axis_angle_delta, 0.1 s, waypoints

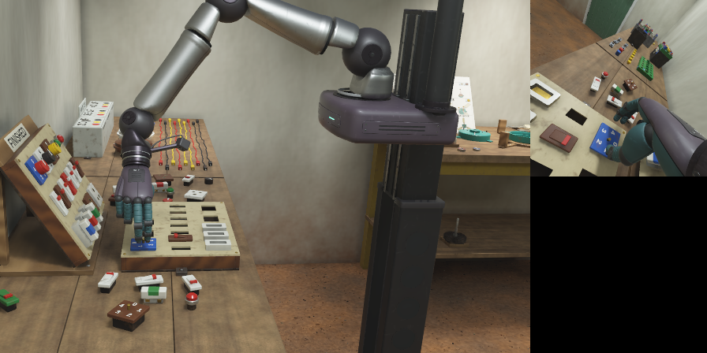R 578 175 81, -2 0 -100, 0 100 0, 46, tips 15 17 125, 24 76 126, 6 80 125, -10 40 65, -22 39 59. Base. Camera 549 1355 559, -18 -94 -28, -98 17 6

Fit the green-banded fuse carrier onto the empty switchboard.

position: -2.1 14.7 -0.5; rotation: 0.08 -1.00 0.06 0.9; gripper: 3.3; thumb: 0.0 0.9 -0.1; index: 0.0 -0.7 0.0; middle: 0.0 -0.8 0.0; ring: 0.0 0.0 0.0; little: 0.0 0.0 -0.1
base: 0.0 0.0 0.0
